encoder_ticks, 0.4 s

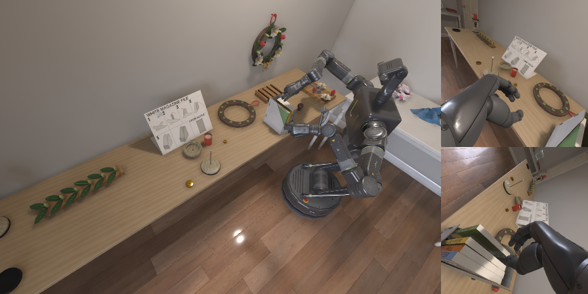R joints 109 34 -88 110 68 -71 23, 505 -62 1078, 33 -26 -91, 64 77 1, 18, tips 15 29 124, 24 63 125, 6 62 125, -10 41 59, -22 40 54. L joints 59 75 -35 130 64 -61 101, 471 233 1116, 37 -70 -62, -88 -47 0, 24, tips 15 -27 124, 24 -66 126, 7 -67 126, -10 -40 66, -21 -39 59. Torso joints 272. Base. Camera 670 1165 1961, 13 -61 -78, -96 -26 4
3285,2437,1047,3305,2826,1238,2309,18,15,29,124,24,63,125,6,62,125,-10,41,59,-22,40,54,2718,2897,1653,3529,2772,1349,3200,24,15,-27,124,24,-66,126,7,-67,126,-10,-40,66,-21,-39,59,272,0,0,2048

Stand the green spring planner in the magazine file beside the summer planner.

3325,2587,1096,3383,2920,1209,2223,17,15,31,124,24,63,126,6,62,125,-10,41,65,-22,40,58,2718,2898,1653,3528,2773,1350,3199,25,15,-27,124,23,-66,126,7,-67,126,-10,-40,66,-22,-39,60,272,0,0,2048
